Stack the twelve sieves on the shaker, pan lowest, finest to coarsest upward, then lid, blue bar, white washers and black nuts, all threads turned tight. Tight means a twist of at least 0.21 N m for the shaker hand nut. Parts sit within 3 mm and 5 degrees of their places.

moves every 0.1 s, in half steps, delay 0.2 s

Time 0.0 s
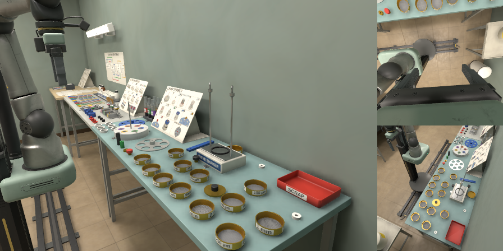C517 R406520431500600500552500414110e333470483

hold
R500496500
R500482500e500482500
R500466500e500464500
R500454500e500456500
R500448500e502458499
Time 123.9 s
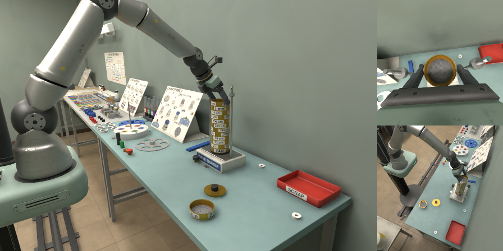C517 R530553510550582528550500413086e433462447

R458522422500508500500
R471548414501508502500
R479564411499508503500
R480566410498510501500
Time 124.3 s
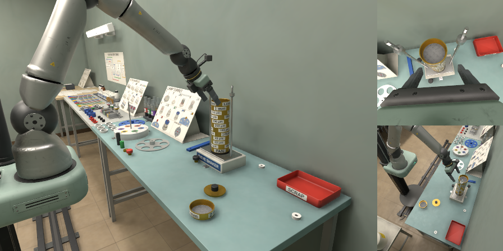C517 R519555496552582526545500411089e425456440

R481566411500510500500
R481566411500510500503
R482566409500510500500
R480566412500510500500
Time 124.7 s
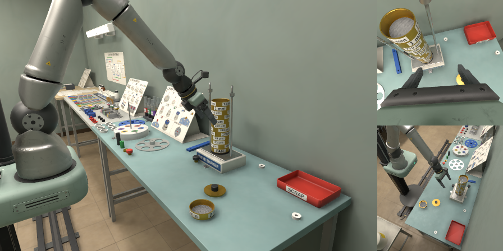C517 R515569476553582523539501408089e427456437

R481566411498510501500
R483564413498510501503
R481564411500510500500
R480566410500510500500
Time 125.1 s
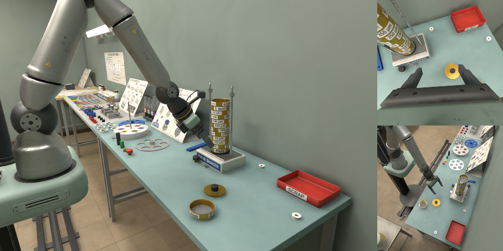C517 R511583457554582518532500405095e434459434

R481566411500510500500
R483566413500510500500
R483564413500510500500
R483560417500510500503
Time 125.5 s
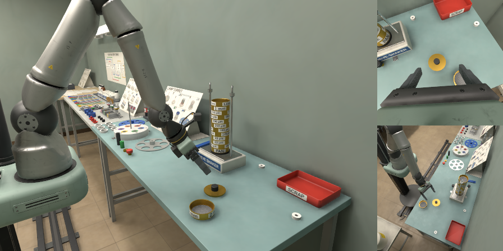C517 R507598437556582515525501403095e445466428

R485548435498508501500
R489532455498506501500
R494516477e515514497
hold
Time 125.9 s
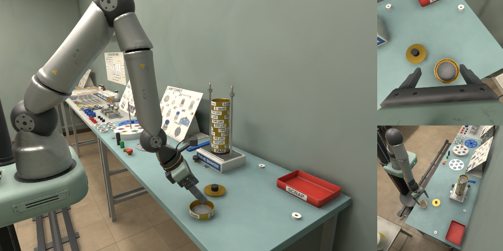C517 R504610421556582511518500402098e455473422

hold
hold
hold
R506512501500494500500
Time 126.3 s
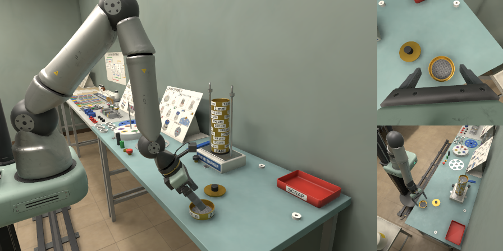C517 R503611419556582510517500402098e455474422

R510524501500488500500
R512530499500488500500
R510530501500490500490
R507530500500494500500
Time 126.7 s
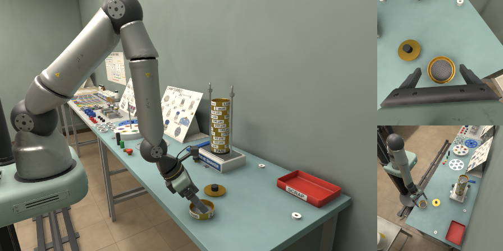C517 R505615420555582514524500403098e459478420

R504528499
R500518500
hold
hold
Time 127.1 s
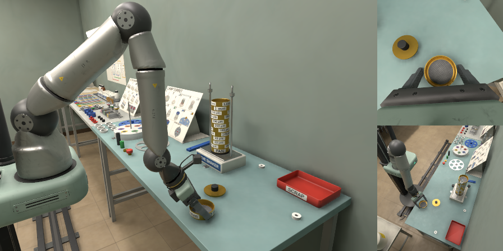C517 R506621420555582515527500404088e463483420

R500500500500500500460
R500500500500500500460
R500500500500500500460
R500500500500500500490
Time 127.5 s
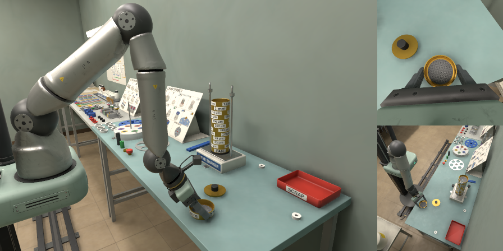C517 R506621420555582515527500404079e464483420

R500500500500500500490
R500500500500500500490
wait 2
R501478502
R502454506
R501430519500498500500
R502418535500496500500
R503414551500496500500
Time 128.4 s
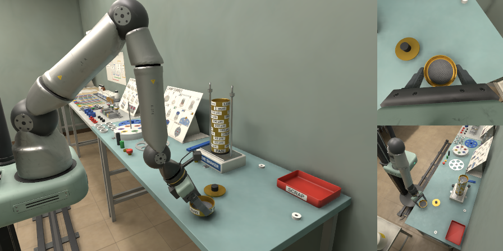C517 R506614421555582515527500404079e456475420

R505418564500494500500
R507424575502492499500
R506428580502492499500
R504432582500492500500
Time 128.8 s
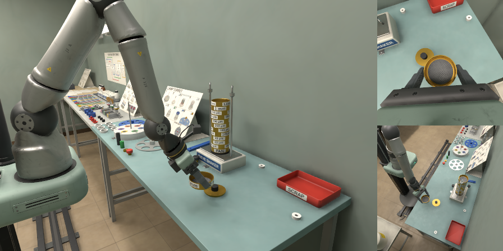C517 R507596433554582517531500405079e440462424

R505434583500494500500
R505434583500492500500
R505434583500492500500
R507434582500492500500
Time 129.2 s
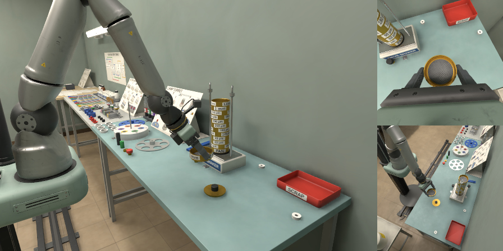C517 R508581451553582520536500407079e428456427

R506434585500492500500
R505434583502492499500
R507434582502492499500
R510434583500494500500
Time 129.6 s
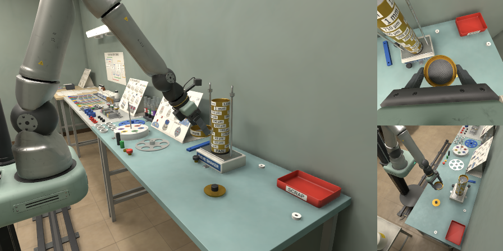C517 R509566469552582523541500409079e421453429

R512436586500492500500
R522442586500492500500
R536450582500492500500
R550460582
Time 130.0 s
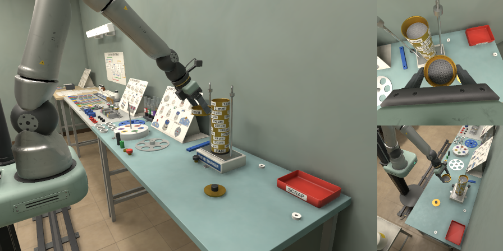C517 R512551490551582526547500412079e420453431

R560468575502498499500
R567480564
R565490550
R549502534
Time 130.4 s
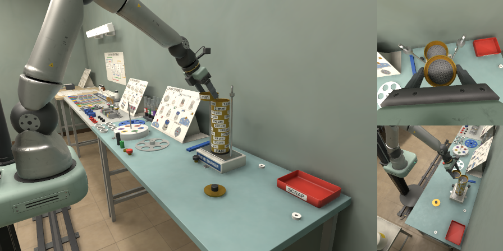C517 R524543506550582528549500413079e431458438

R529512519
R512516507
R502518503
R498512501
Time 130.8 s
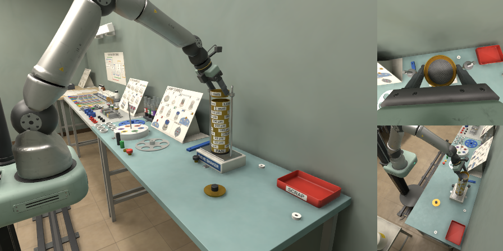C517 R532545511550582528549500413079e438463441

hold
hold
hold
hold
R502502499
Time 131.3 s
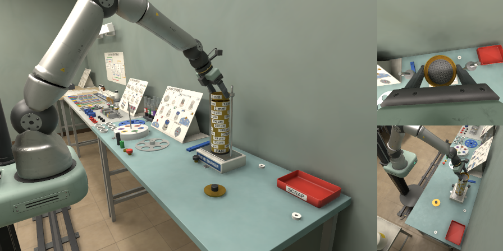C517 R532547512550582528549500413079e438464442

R502506499
R502510499e508504494
R500512500
R500512500
R498510501
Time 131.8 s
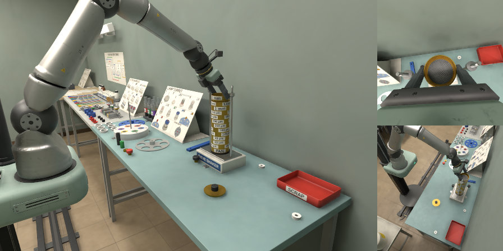C517 R532549511550582528549500413079e440464441

hold
hold
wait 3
R500504500500500500510
R500504500500500500507
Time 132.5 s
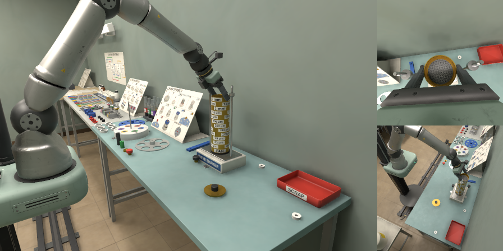C517 R532550511550582528549500413079e440464442

hold
hold
hold
hold
R484490494
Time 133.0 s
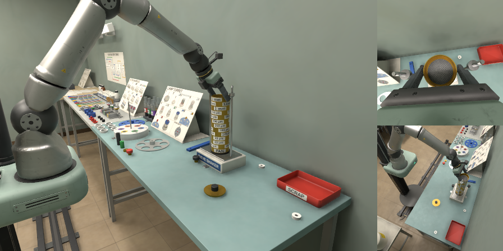C517 R532550511550582528549500413086e440465442

R466486485500500500497
R449502474500502500500
R444530467500504500496
R457552454500504500500
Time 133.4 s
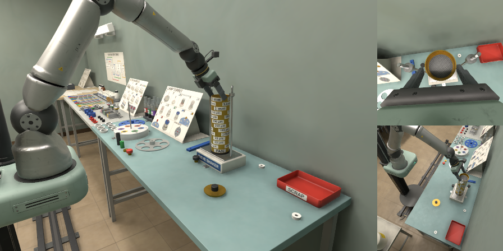C517 R525549508550582528548500412083e434460440

R478566438498506501496
R491574429499506503500
R494574430500506500495
R495572428500506500500
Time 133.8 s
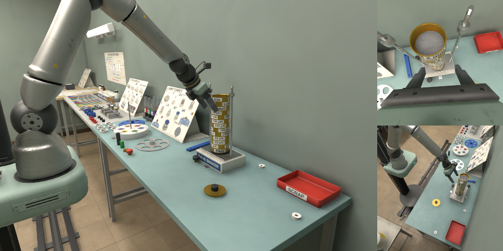C517 R519565494551582526544500410070e431459440

R495572431500506500495
R497572427500508500500
R495570428500508500495
R497572427500508500500
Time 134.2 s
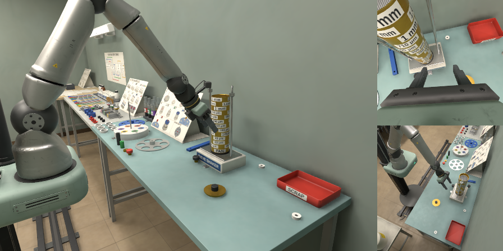C517 R518579480553582523540500408065e434461444

R498572429500506500495
R498570429498506501500
R497570427498508501495
R498568432500508500500
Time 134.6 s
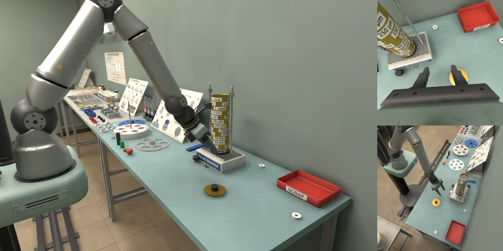C517 R518595464553582521536500407055e442468448

R497564437500506500500
R495550450500506500500
R497534463e524528510
R499518484e511516509
